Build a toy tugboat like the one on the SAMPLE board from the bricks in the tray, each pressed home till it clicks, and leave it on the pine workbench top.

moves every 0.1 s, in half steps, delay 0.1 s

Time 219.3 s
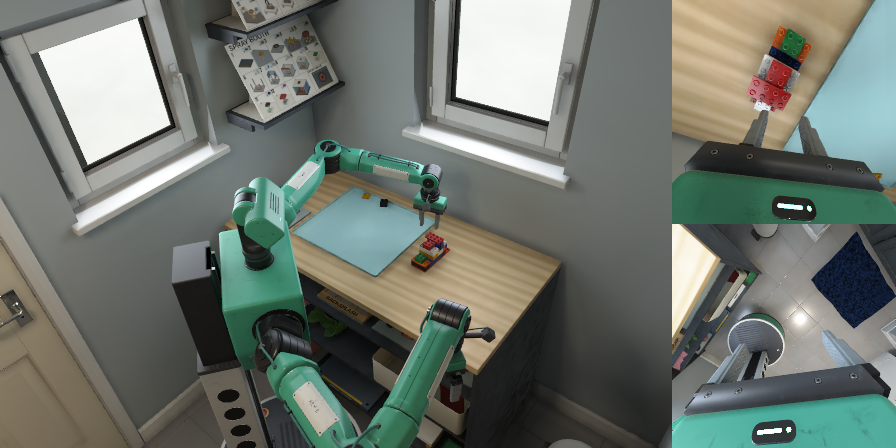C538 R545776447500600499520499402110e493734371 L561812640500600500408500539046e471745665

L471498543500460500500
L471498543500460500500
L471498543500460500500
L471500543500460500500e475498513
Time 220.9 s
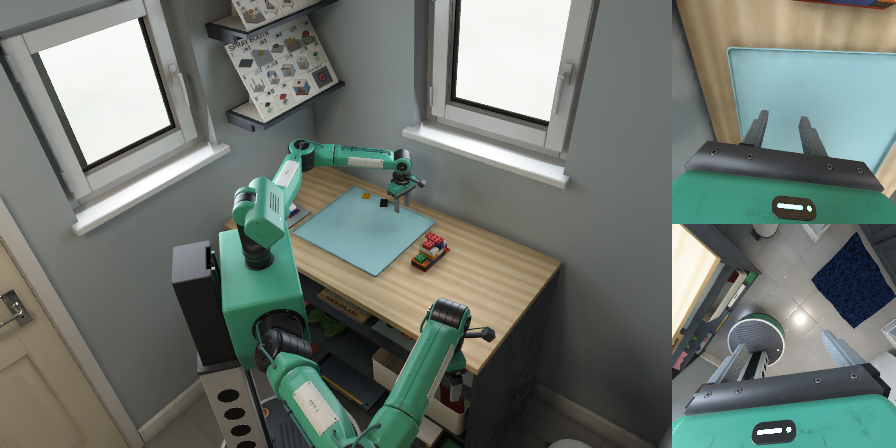C538 R545776447500600499520499402110e493734371 L539817676500600500428500431046e446749676

L471508541500460500500
L473508542500460500500
L473508542500460500500
L473508542500460500500
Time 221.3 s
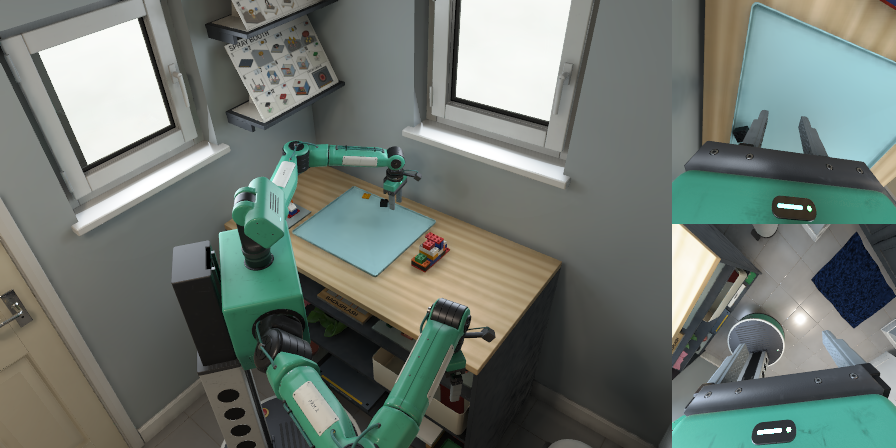C538 R545776447500600499520499402110e493734371 L534819684500600500451500413046e442750677

L471508541500460500500e484500503
L471508541502460501500
L473508542502460501500
L473508542500460500500
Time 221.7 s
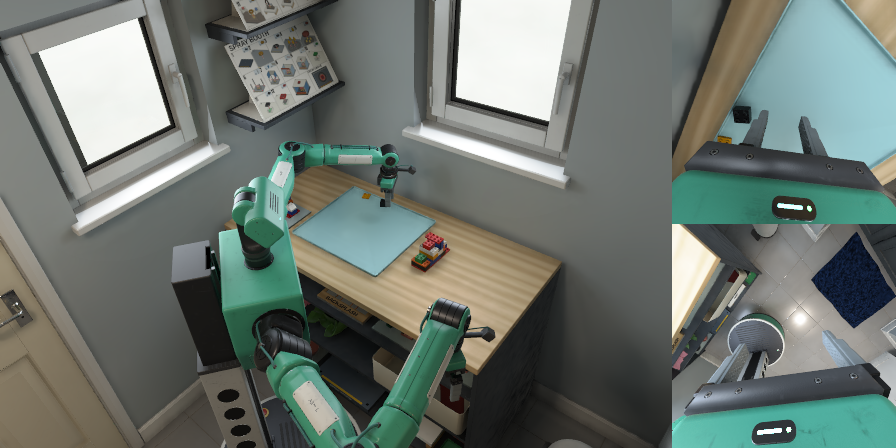C538 R545776447500600499520499402110e493734371 L529821693500600500478500402046e437751678

L472508539500460500500
L471508541500460500500
L473508542500460500500
L473508542500460500500
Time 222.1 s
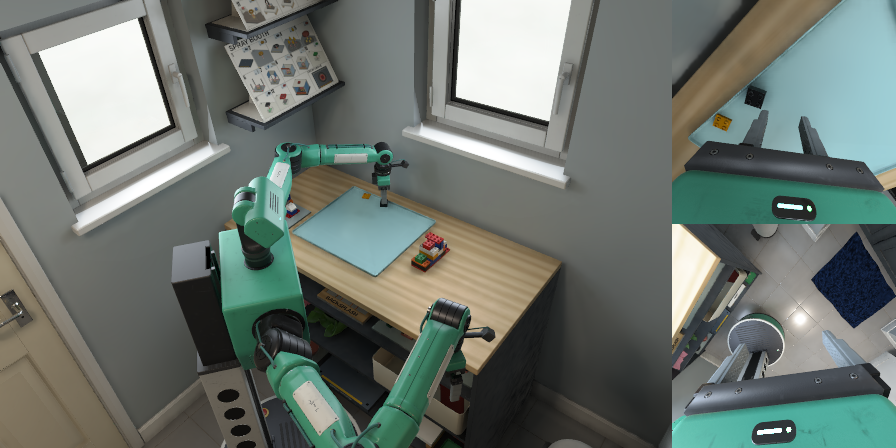C538 R545776447500600499520499402110e493734371 L523823703500600499511499401046e434752679

L472508539502460501500
L471508541502460501500
L473508542501460498500
L473508542501460498500e494500500
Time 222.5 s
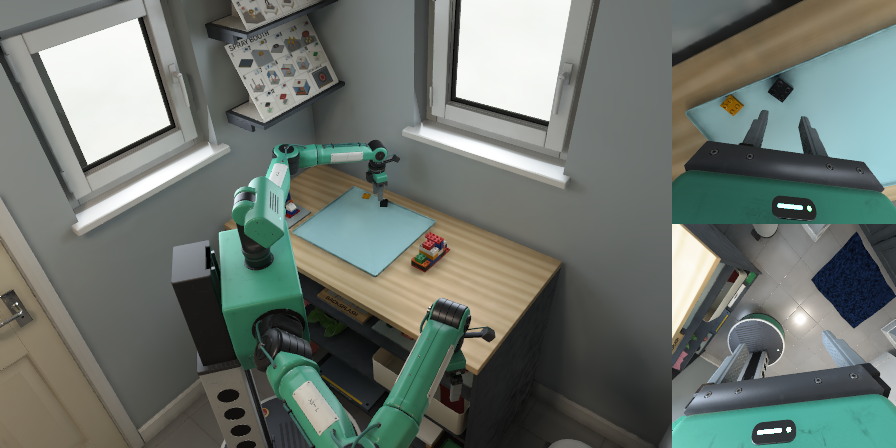C538 R545776447500600499520499402110e493734371 L518825711500600500536500407046e431754679

L472508539500460500500e498496499
L472506539500460500500
L474506540502460501500
L474508540502460501500
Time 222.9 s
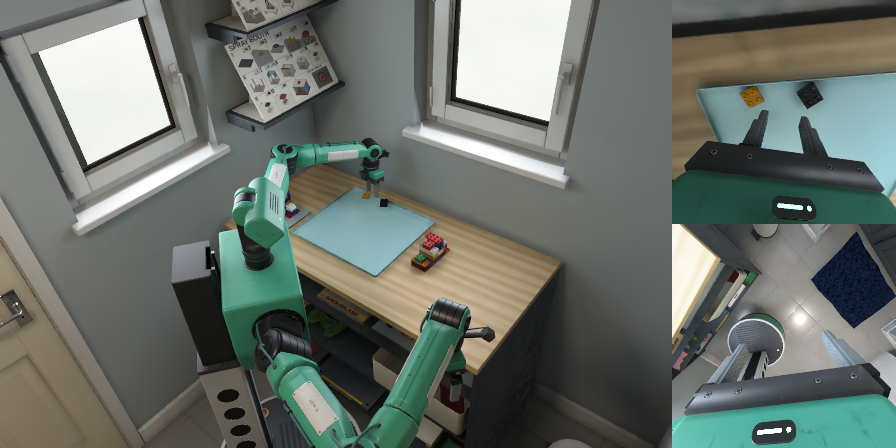C538 R545776447500600499520499402110e493734371 L513827720500600500561500421046e430754679

L475508536500460500500
L477506530500460500500
L483502526500460500500
L487502521500460500500
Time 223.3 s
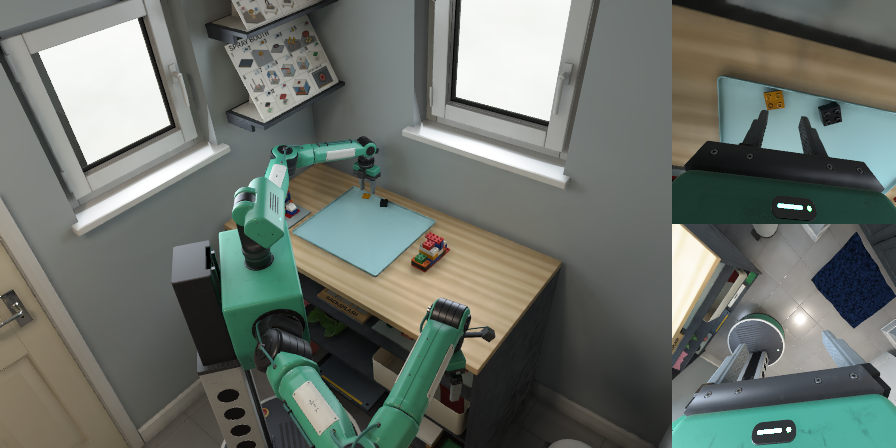C538 R545776447500600499520499402110e493734371 L508829728500600499583500445046e430755679

L489500513502460501500
L492500506502462501500
L495498503500476500500
hold
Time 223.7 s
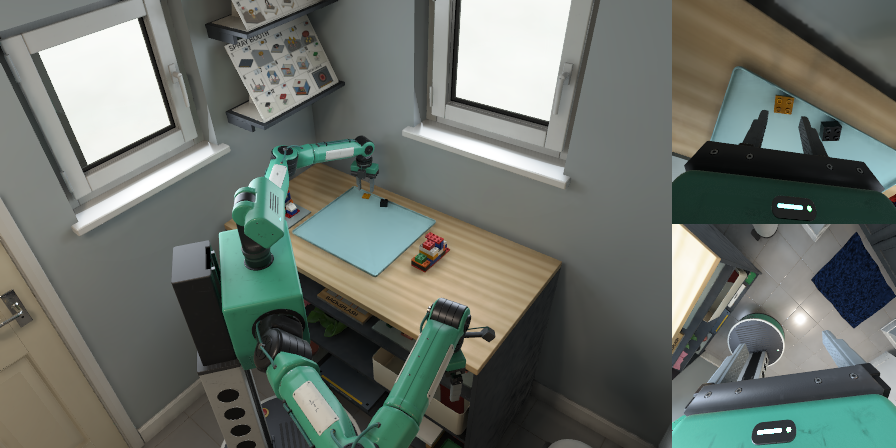C538 R545776447500600499520499402110e493734371 L507830729500600500593500464046e430755679

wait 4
L499496497
hold
hold
hold
L499520502503498499491
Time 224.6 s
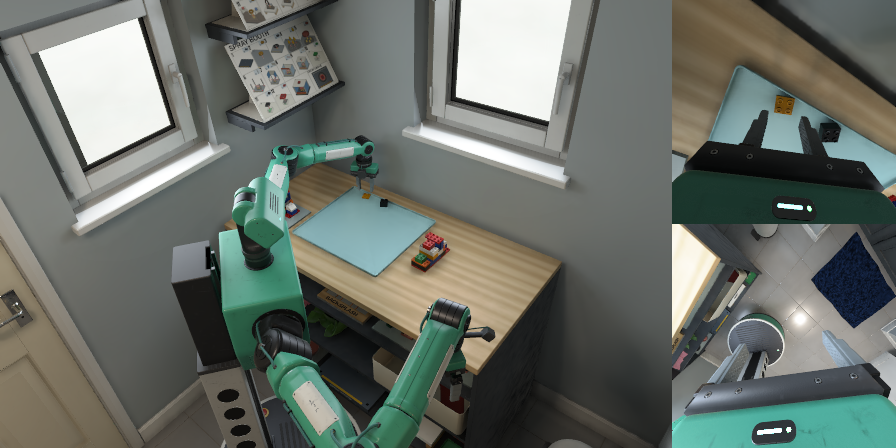C538 R545776447500600499520499402110e493734371 L507830729500600499593500464046e430755679

L499542504
L499540504e520506496
L500522500e515500499
L498512499
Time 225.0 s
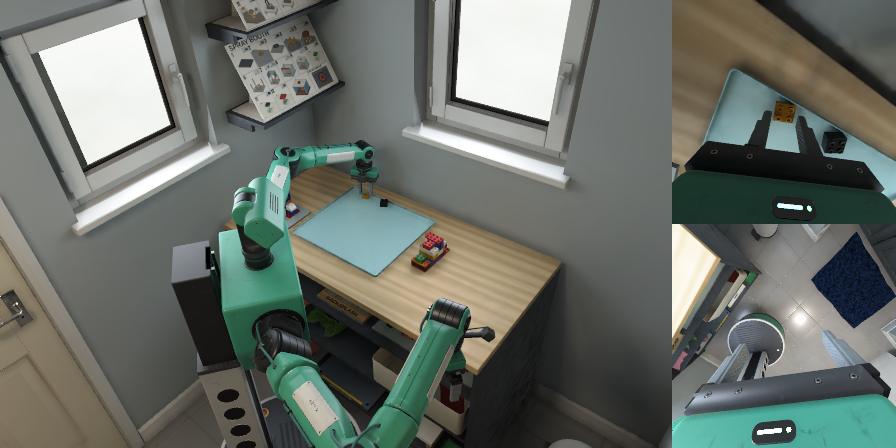C538 R545776447500600499520499402110e493734371 L507837730500600500593500464037e433756679

L497514497
hold
hold
hold
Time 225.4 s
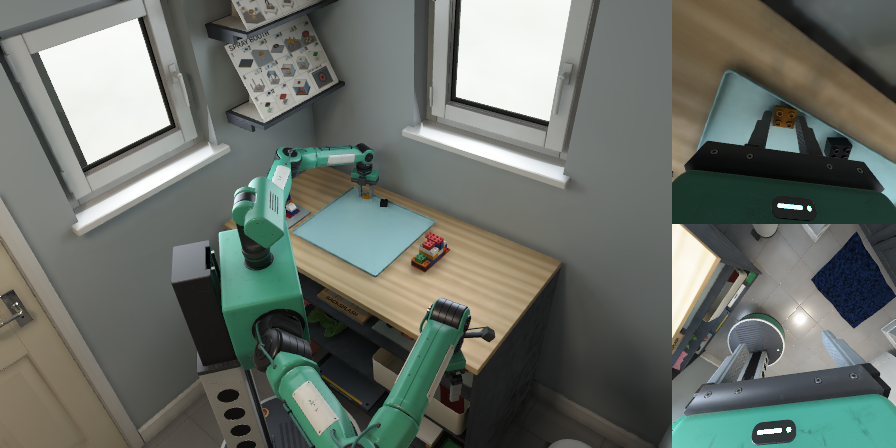C538 R545776447500600499520499402110e493734371 L507839730500600500593500464037e433757679

L498498499500500500481
L498498499
hold
hold
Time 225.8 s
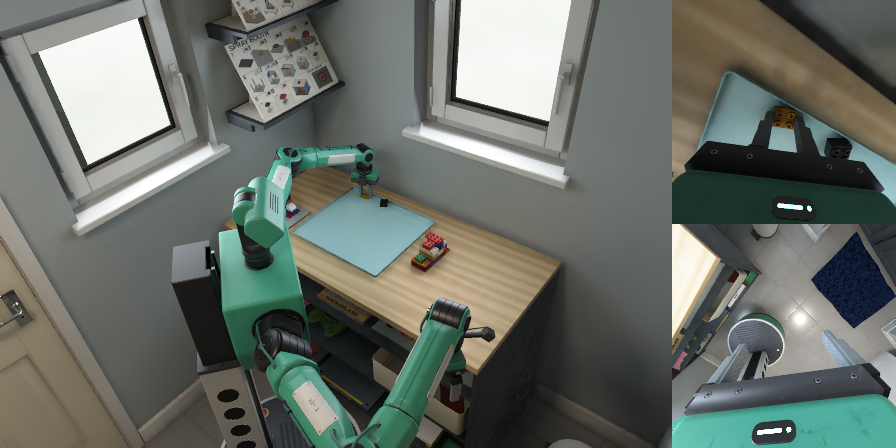C538 R545776447500600499520499402110e493734371 L507839730500600500593500464031e433757679

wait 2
L499476497500504500500
L499452496500508500500
L504428487500518500500
L510418476500530500500
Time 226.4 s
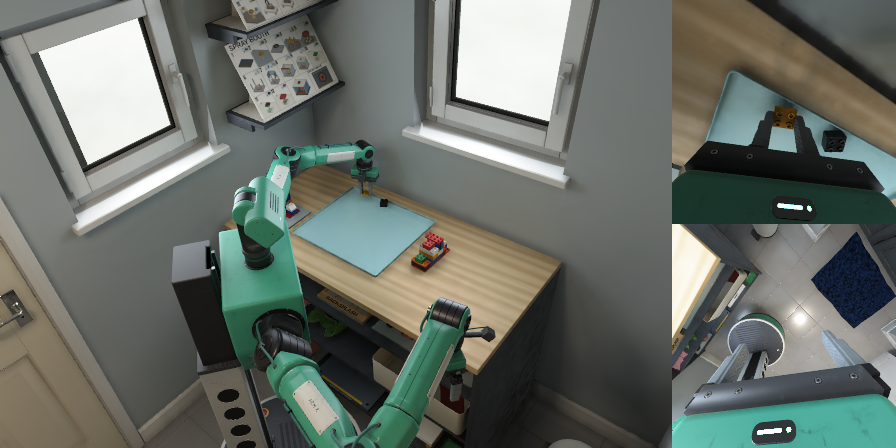C538 R545776447500600499520499402110e493734371 L508829729500600500590500456031e431755679

L523426457500536500500
L531444441500536500500
L539466427500538500500e507484498
L544480420500538500500
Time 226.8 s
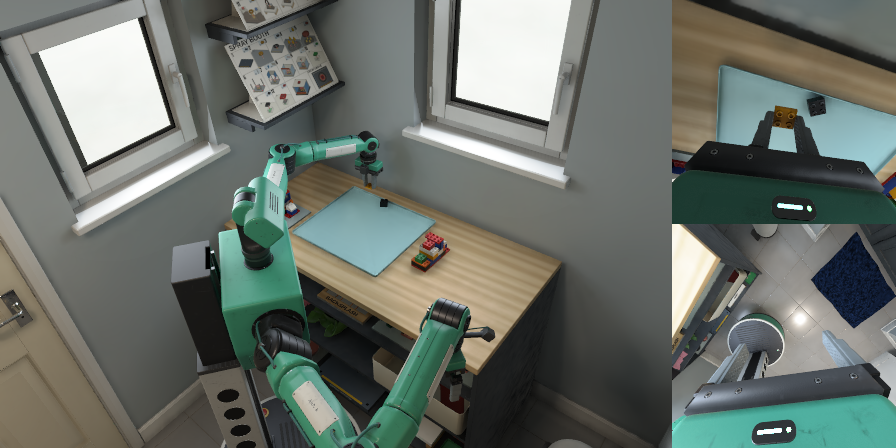C538 R545776447500600499520499402110e493734371 L514819718500600501577500436031e429752679

L544486418500538500500
L544488418498540499500
L544488418498540499500
L544490418500540500500
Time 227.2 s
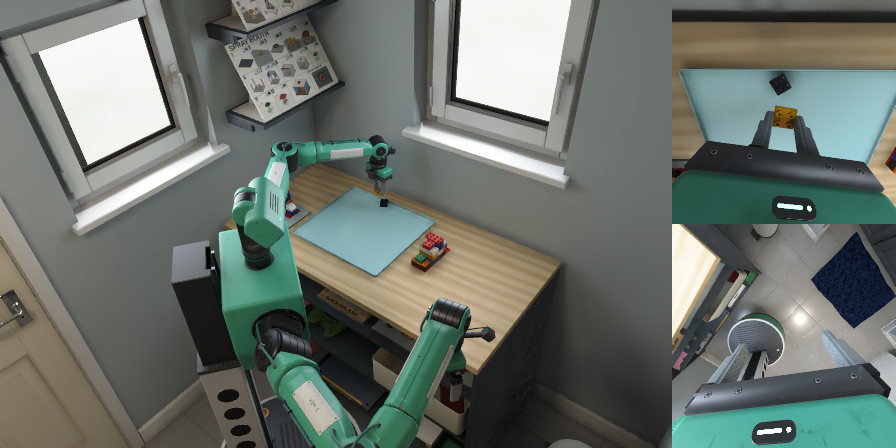C538 R545776447500600499520499402110e493734371 L525817700501600500553500415031e433751679

L544488418500540500500e538486494
L544488418500540500500
L546488420498538499500
L544490420498540499500
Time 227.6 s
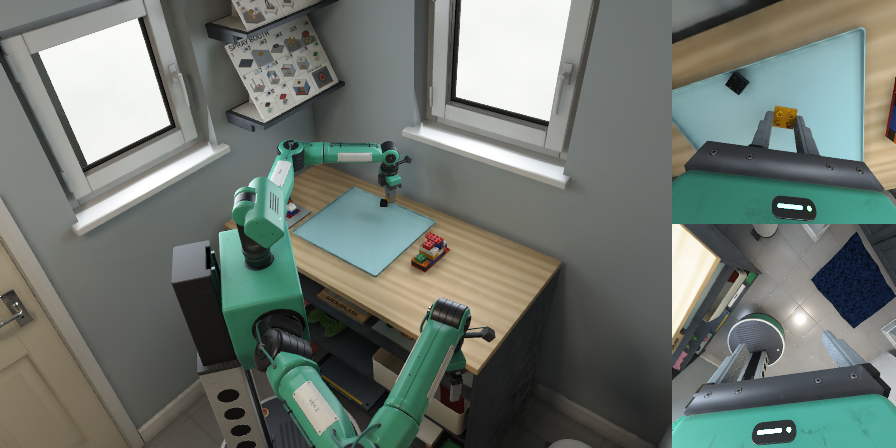C538 R545776447500600499520499402110e493734371 L534815683500600500527500404031e440749677

L544488420500540500500
L544488420500540500500e551486486
L544490420500540500500e556486483
L544490418498540499500e557488481
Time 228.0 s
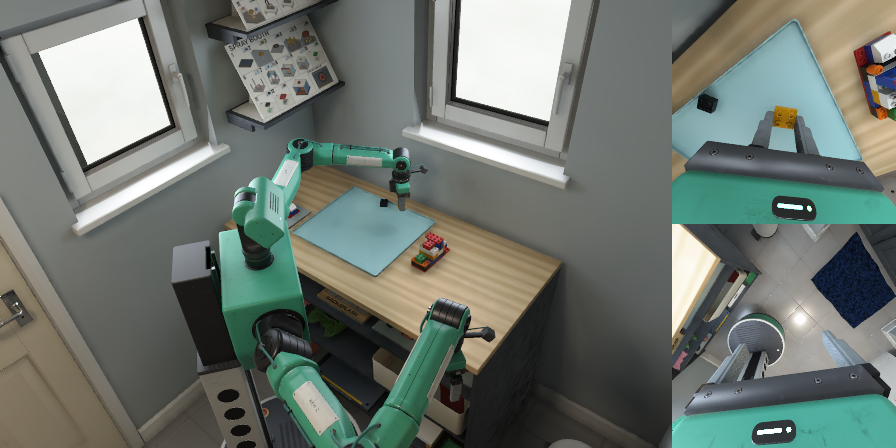C538 R545776447500600499520499402110e493734371 L544813666500600500498500400031e450746675

L544490418498540499500e558490479
L544492420500540500500
L544494420501540498500
L544496420501538498500
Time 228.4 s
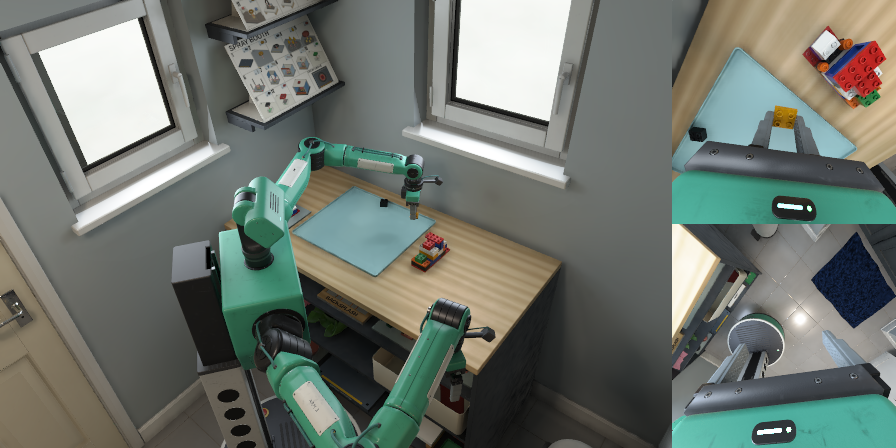C538 R545776447500600499520499402110e493734371 L553812650501600500470500405031e461745671

L544496418498538499500e566496467
L544500420500538500500e565496465
L539504427500536500500e558494465
L534508437500536500500
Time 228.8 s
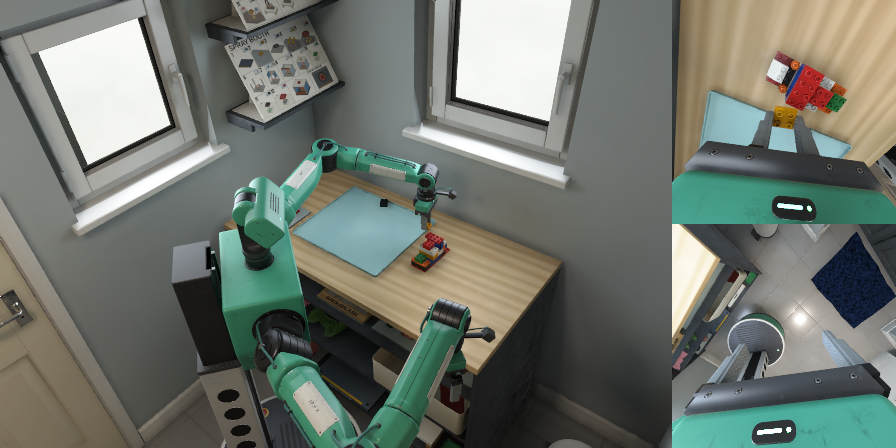C538 R545776446500600499520499402110e493734371 L563813634500600500445500416031e473744664

L523510457498536499500
L512514477499534497500
L503508491499520497500
L499502497500508500500
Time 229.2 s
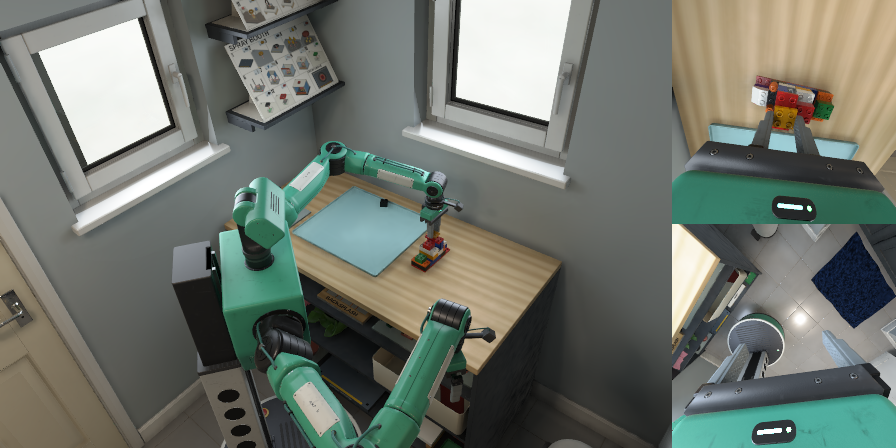C538 R545776447500600499520499402110e493734371 L565815629501600499431500428031e478745661

hold
hold
hold
hold
L497500503
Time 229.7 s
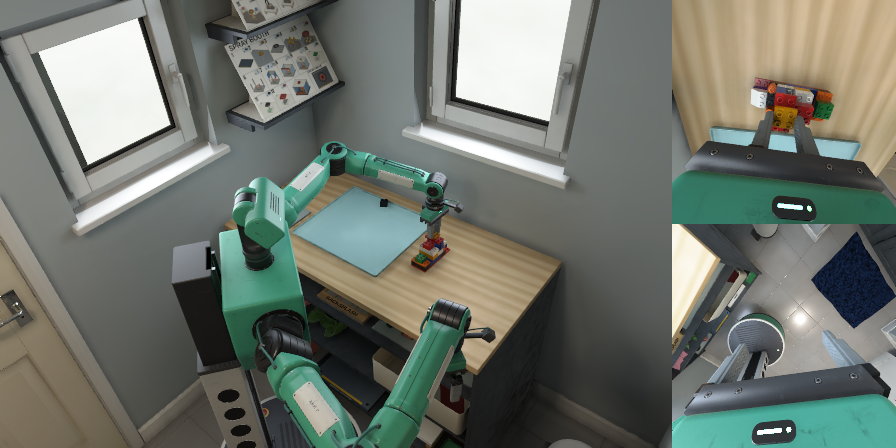C538 R545776446500600499520499402110e493734371 L565815629500600499430500429031e478745661

L496500505
hold
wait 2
L498500499
L500502500502500501500
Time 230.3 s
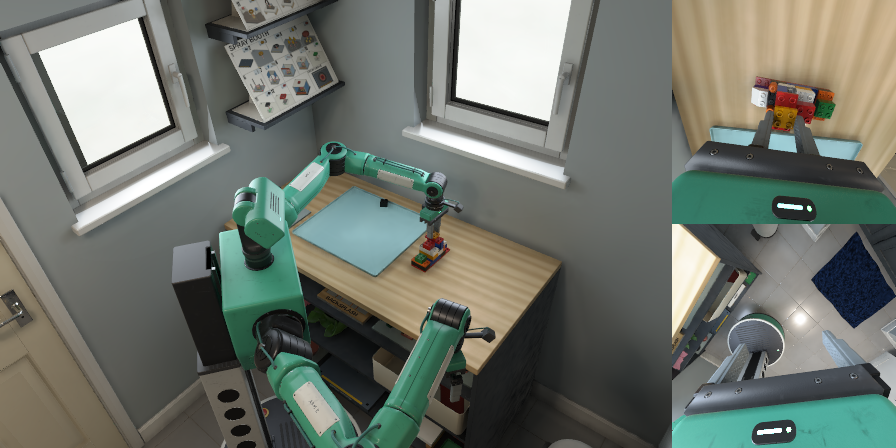C538 R545776447500600499520499402110e493734371 L565815630500600499430500429031e478745661

L500504500
L500504500
L498504499
L497504501
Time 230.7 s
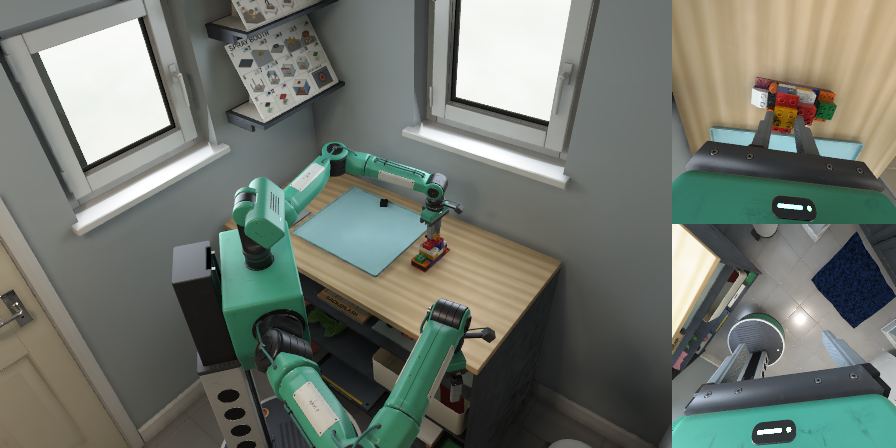C538 R545776447500600499520499402110e493734371 L566817630500600500430500429031e479746661

L497508501
L497514501
L497520501
L497524501500500500500
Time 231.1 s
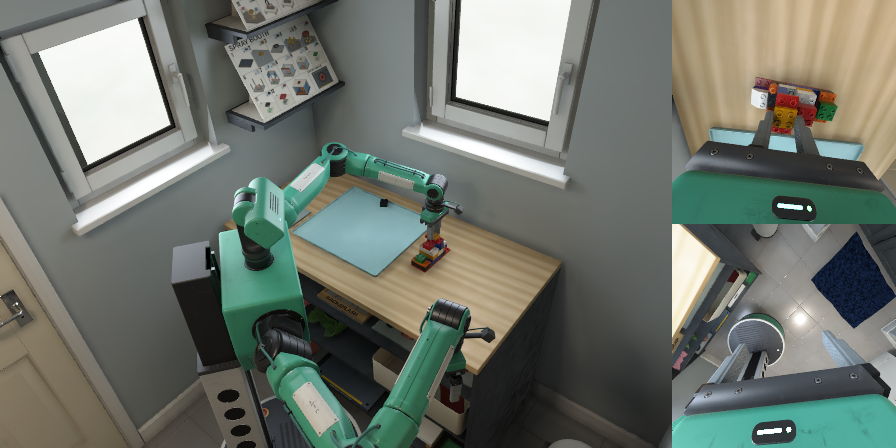C538 R545776446500600500520500402110e493734371 L566818629500600500430500428031e479746661

L497522501
hold
hold
L497508501
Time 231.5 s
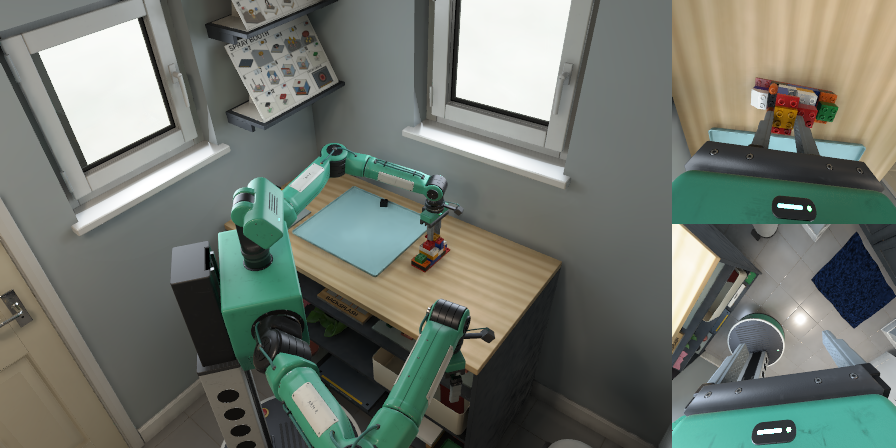C538 R545776446500600500520500402110e494734371 L566818629501600500430501428031e479747661

L497498501500500500510
L497496501
L496494501
hold
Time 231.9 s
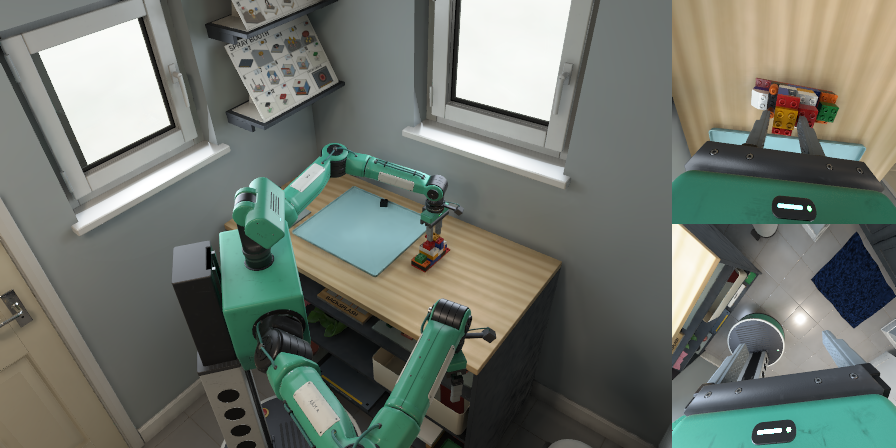C538 R545776447500600499520499402110e493734371 L566818630500600500430501429041e478746661

L496492501
L496478505
L490460516500500500505e493478502
L476460547500496500500
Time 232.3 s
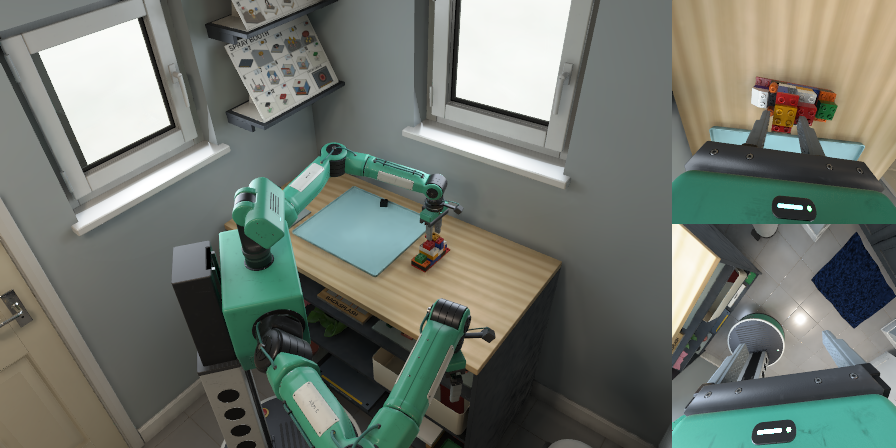C538 R545776446500600499520499402110e493734371 L565815630500600500430501428041e477744662

L459472577500492500500
L450488597500488500500
L449498601500486500500
L452506600500482500500e446510528
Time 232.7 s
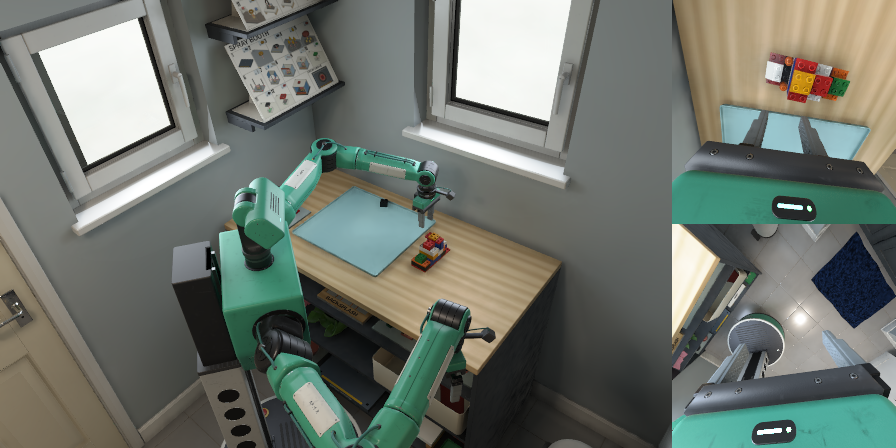C538 R545776447500600499520499402110e493734371 L556810649501600500436501423046e465745669

L452514598499480502500e446506524
L453520596500478500500e455512521
L451526595500476500500e456516519
L451528595500474500500e461518516
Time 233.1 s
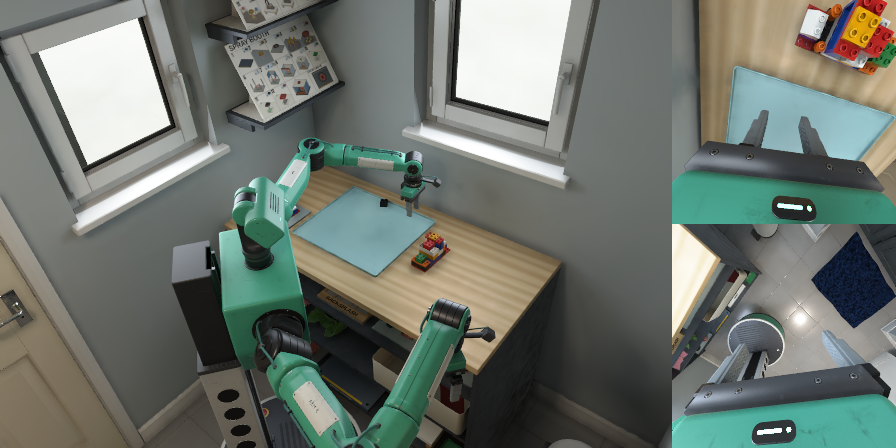C538 R545776447500600499520499402110e493734371 L548813667500600500447500415046e453747674

L452530593500474500500e464516513
L454530594500474500500
L454530594500476500500
L454528594500478500500
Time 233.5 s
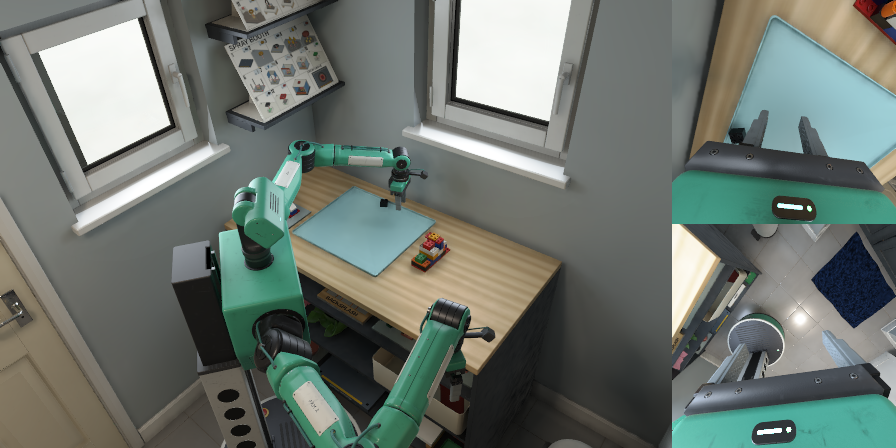C538 R545776447500600499520499402110e493734371 L538820687500600499463499407046e445751676

L452528592502478501500
L453528590502482501500e484510503
L457526583500486500500e491510501
L468520565501490498500e499508502
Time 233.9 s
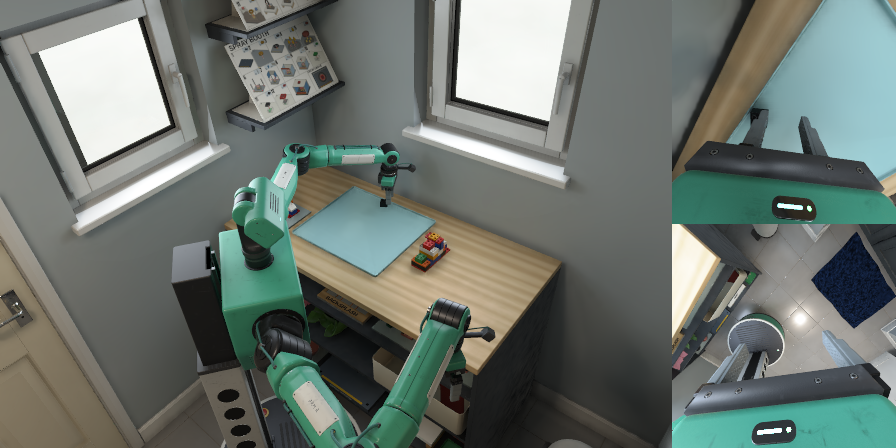C538 R545776447500600499520499402110e493734371 L529826706500600499477499403046e441753677

L477512543502492501500e503506499
L489502520502496501500
hold
L499496497
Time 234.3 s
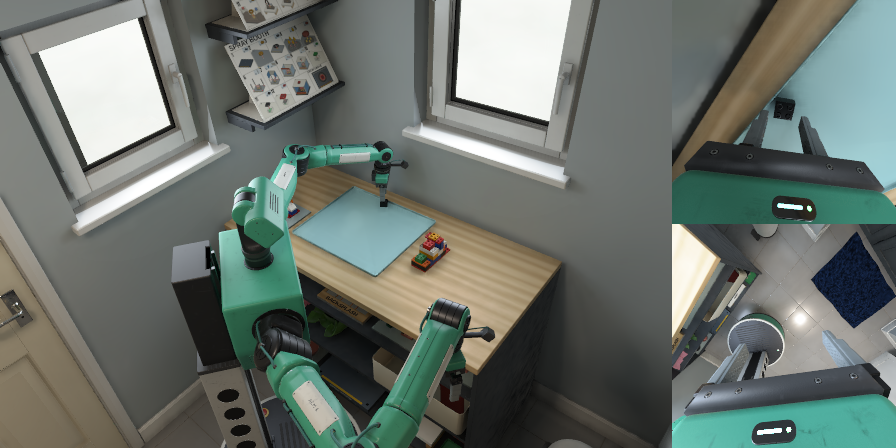C538 R545776447500600499520499402110e493734371 L525829714500600500481500402046e441754677

hold
hold
hold
hold
L499498496
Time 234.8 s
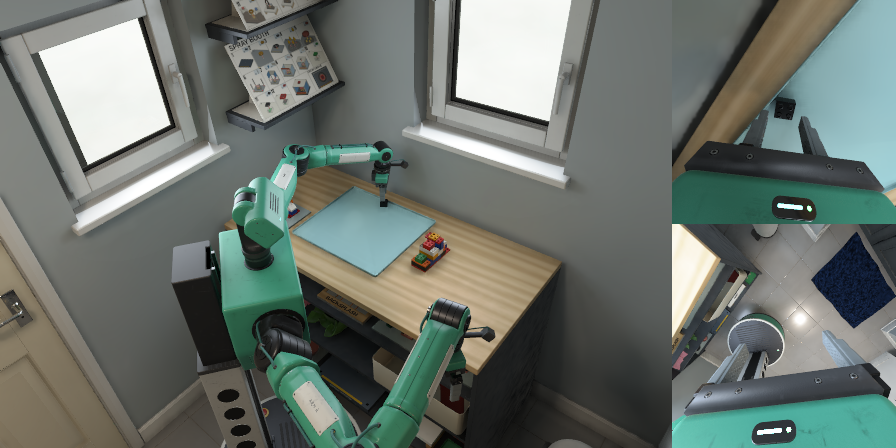C538 R545776447500600499520499402110e493734371 L525829714500600500481500402046e441754678

hold
hold
hold
L501516498
L503536499
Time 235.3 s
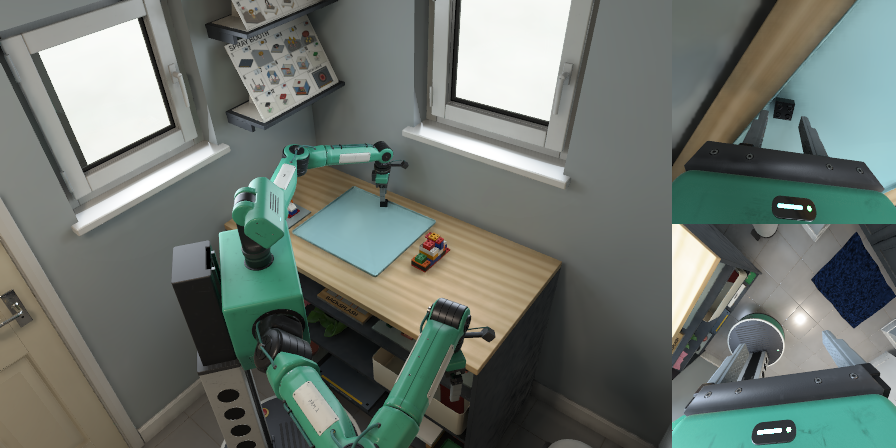C538 R545776447500600499520499402110e493734371 L525830713500600500481500402046e441755677

L500536500501502498500
L498524499
L499508497
hold
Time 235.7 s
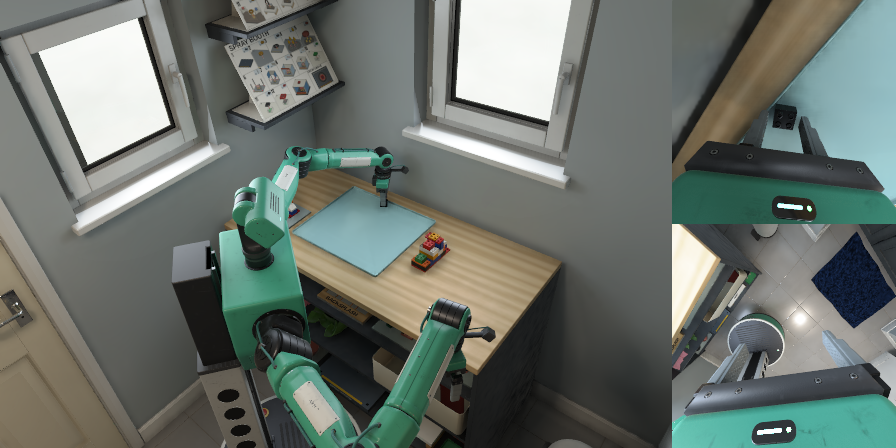C538 R545776447500600499520499402110e493734371 L525836714500600500480500402046e442757677

hold
L498498499500500500472
hold
hold
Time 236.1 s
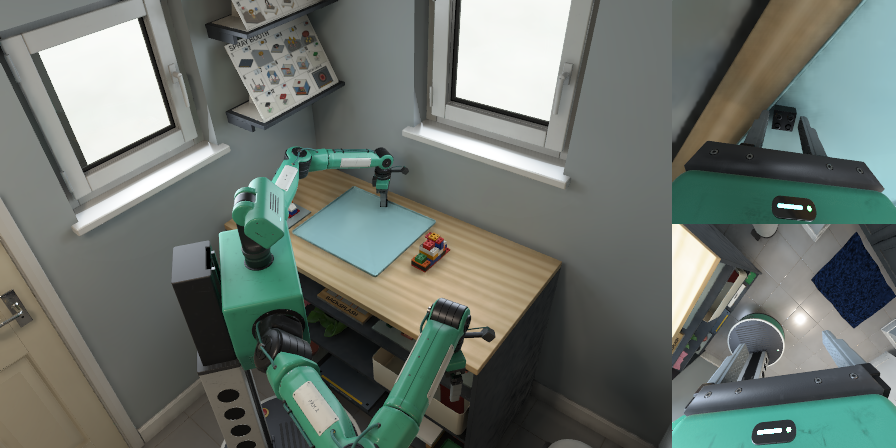C538 R545776447500600499520499402110e493734371 L526836714500600500480500402030e442757677

hold
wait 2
L499474497
L499448496500498500500
L504420482500494500500e496472501
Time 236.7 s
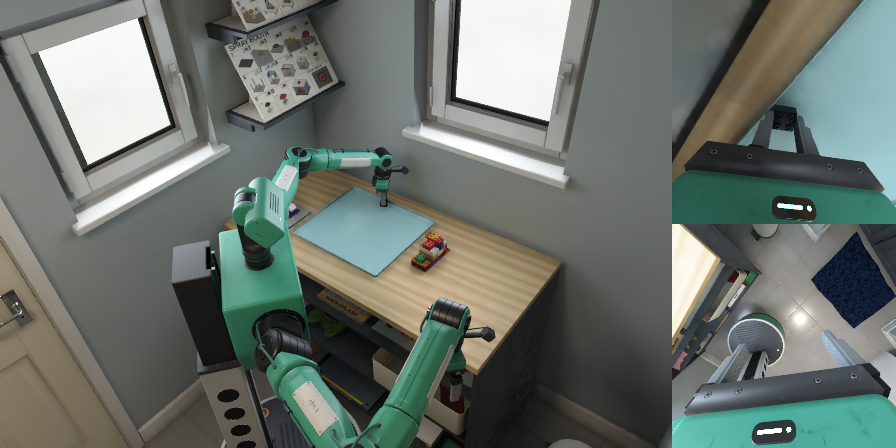C538 R545776447500600499520499402110e493734371 L526833714500600500480500402030e441755677

L510410463500490500500
L522420436500486500500
L531444415500480500500
L537466403500474500500
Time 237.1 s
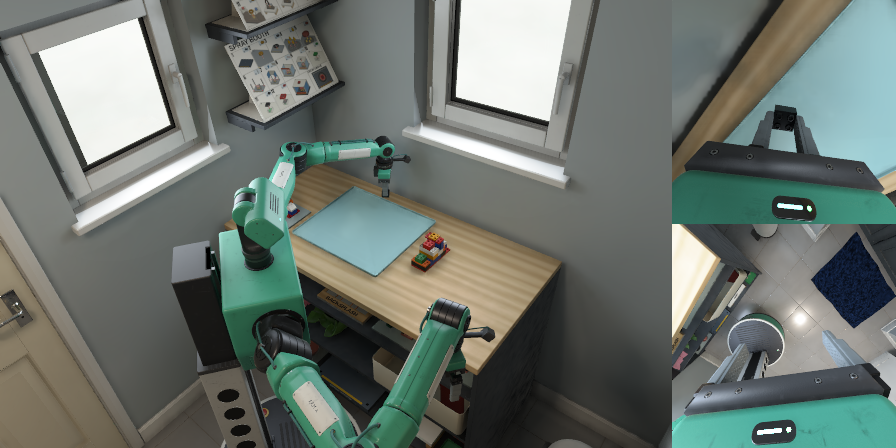C538 R545776447500600499520499402110e493735371 L529818704501600500489500401030e440750678

L539478397498470499500
L537482396497468501500e532484492
L537482396500464500500e539482490
L539482395500462500500e544484487
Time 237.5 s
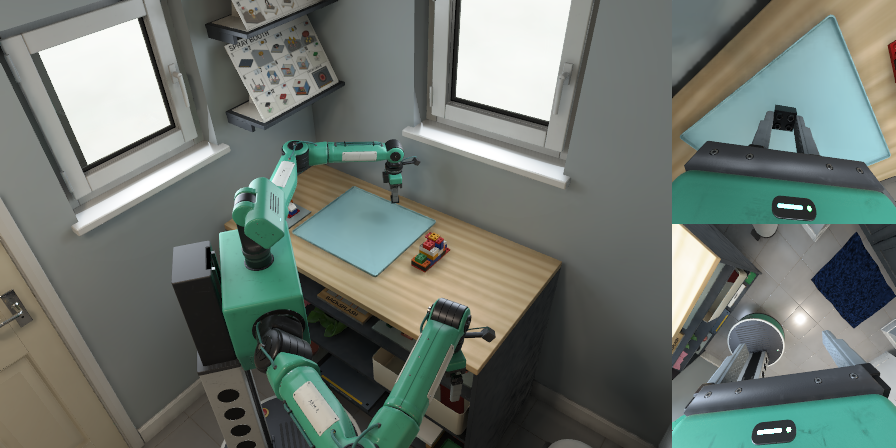C538 R545776447500600499520499402110e493734371 L538812681500600500514500401030e445747676

L537484396500460500500e545486486
L539482397500460500500e550486483
L537482396500460500500e553482480
L538486394498462499500e554484478
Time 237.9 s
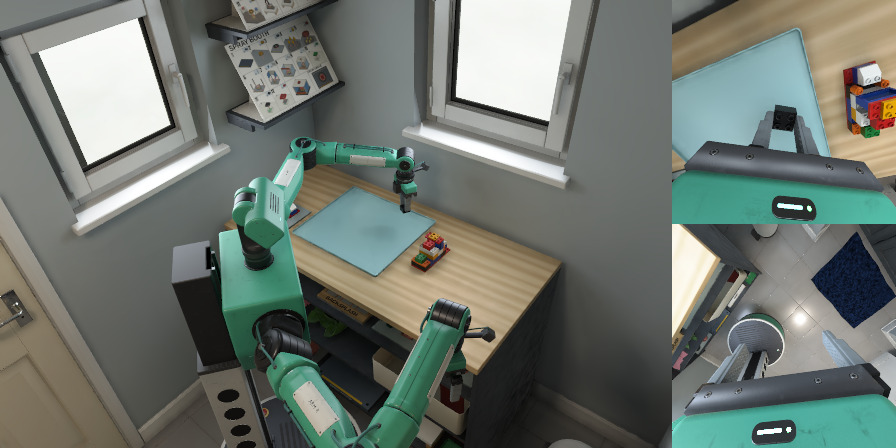C538 R545776447500600499520499402110e493734371 L547810659500600501541501409030e454744673

L539488397498464499500e560484474
L537494396500466500500e565488469
L539496397500470500500e566488465
L536502398501474498500e567494463
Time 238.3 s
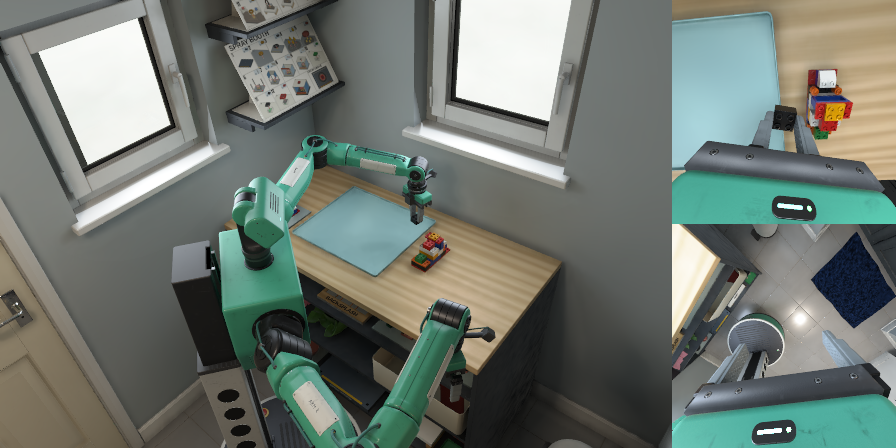C538 R545776447500600499520499402110e493734371 L555808638500600501562501422030e467741667

L533506408501478498500e561492463
L522512434498484499500
L512514464498490499500
L504512487
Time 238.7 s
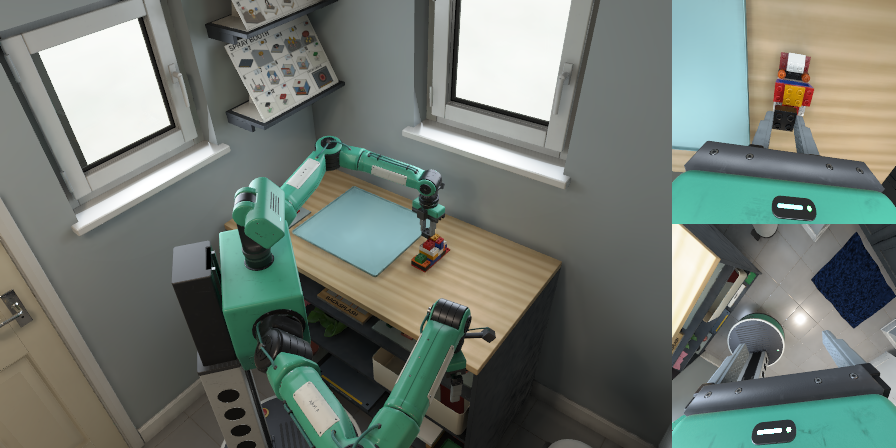C538 R545776446500600499520499402110e493734371 L560810624500600500571500429030e476741662

L499504496
hold
hold
hold
hold
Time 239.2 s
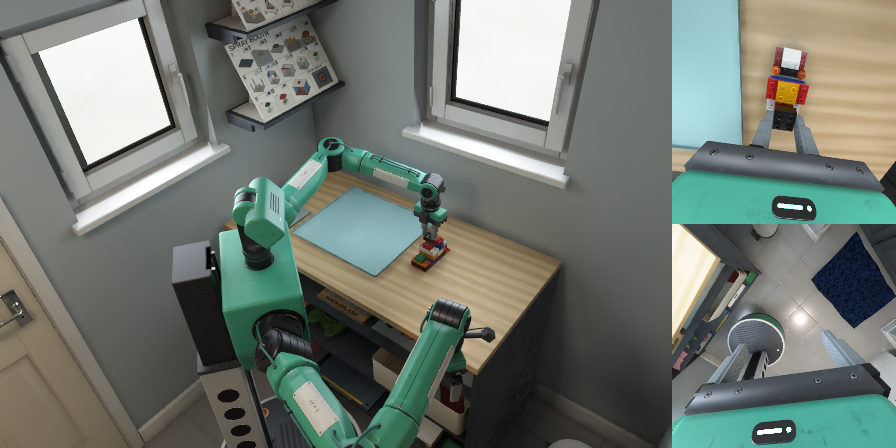C538 R545776446500600499520499402110e493734371 L561811623500600500571500430030e476741662

L497498503
hold
hold
hold
L496504499
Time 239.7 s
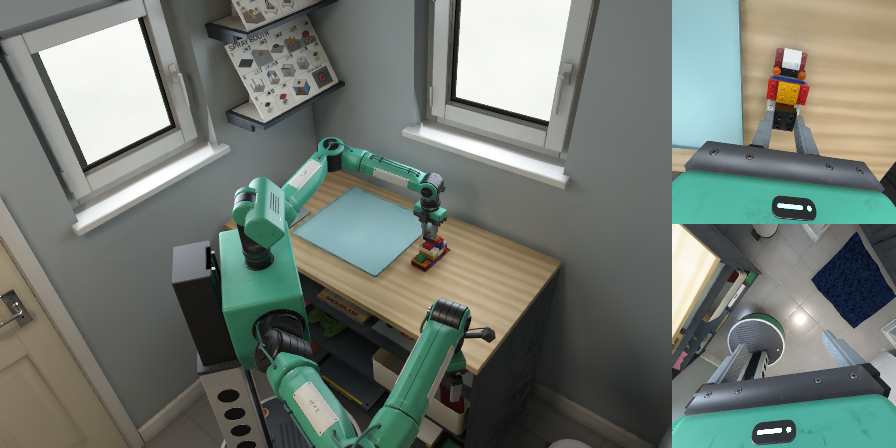C538 R545776447500600499520499402110e493734371 L560811623500600500571500430030e476741662

L495508496
L494514498
L496514499
L499510502
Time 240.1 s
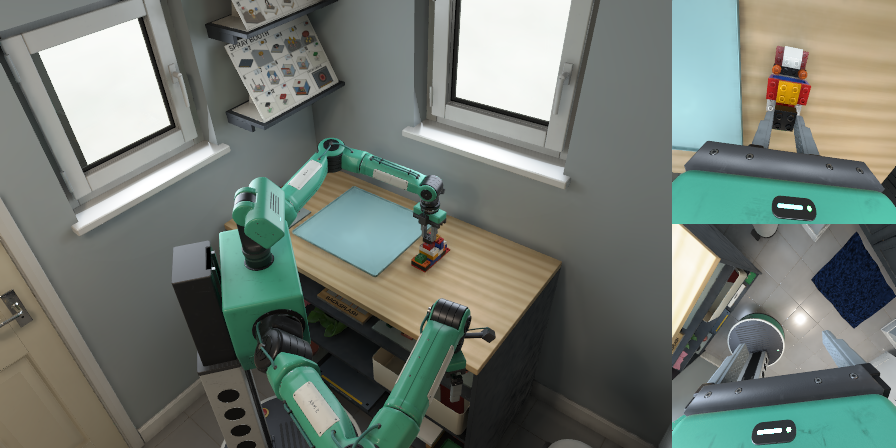C538 R545776447500600499520499402110e493734371 L560814623500600500571500430030e476742662

L503504505
L503502505
L499502502
L498504499
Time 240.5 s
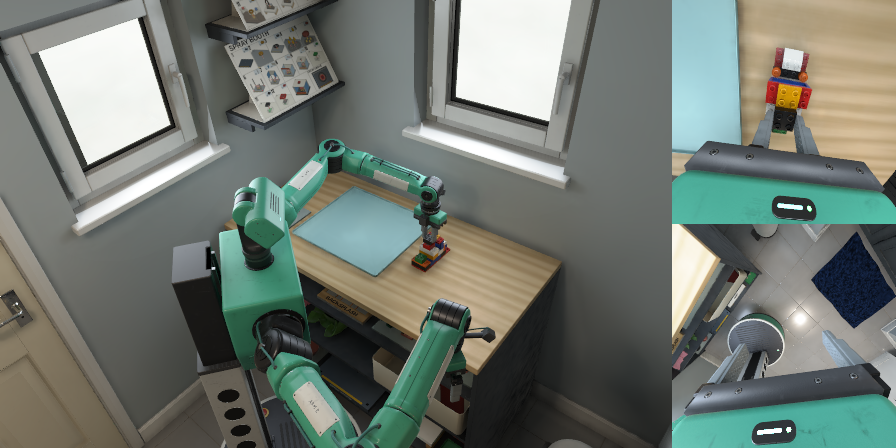C538 R545776447500600499520499402110e493734371 L561815624500600500571500430030e476743662

L498506499
L498508499
L498514499
L497520501
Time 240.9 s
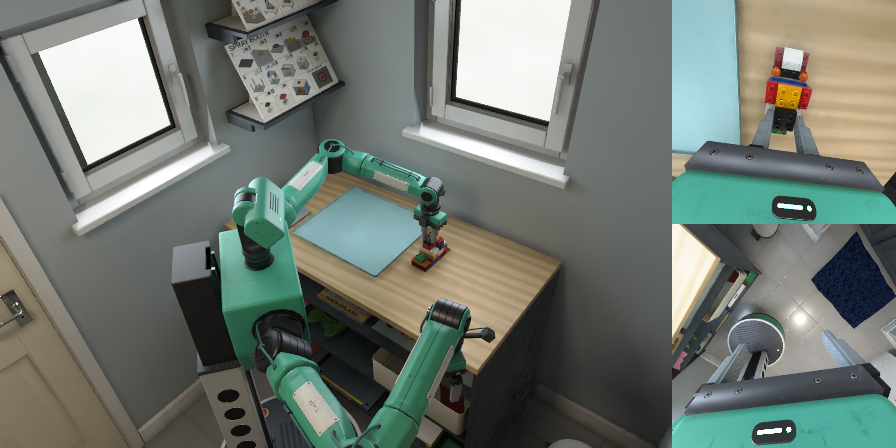C538 R545776446500600499520499402110e493734371 L561816623501600500572500430030e477743662

L497524501
L497522501
hold
hold
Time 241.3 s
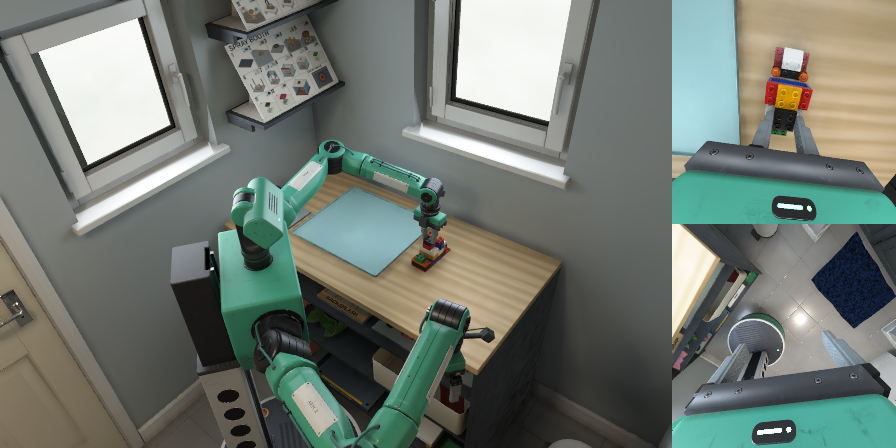C538 R545776446500600500520500402110e494734371 L561817623501600500572500430030e477744662

L497510501
L497498501499500502510
L498496499
L498494499
hold
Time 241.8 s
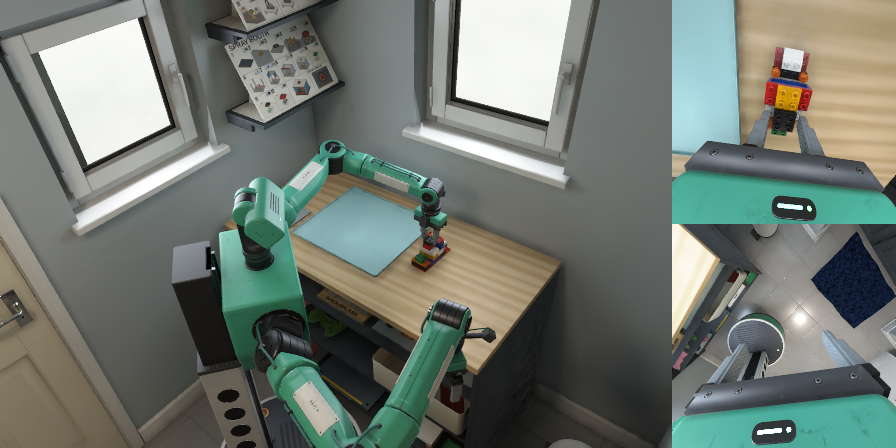C538 R545776447500600499520499402110e493734371 L561817623500600500571500430040e477744662

L496492501
L496474501
L496450501e496478499
L479424499e481468506
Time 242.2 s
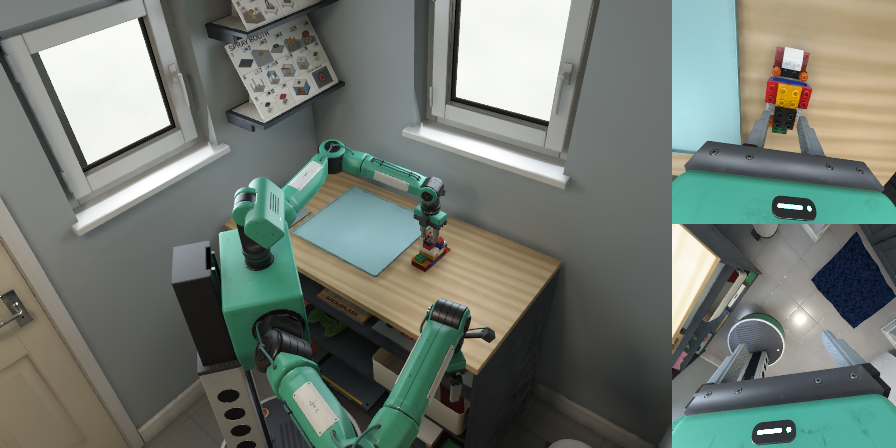C538 R545776447500600499520499402110e493734371 L561811624500600500572500430040e476741662

L456412500500500500540e463464515
L425424502e442472527
L403448505e427488536
L391468505e417498540
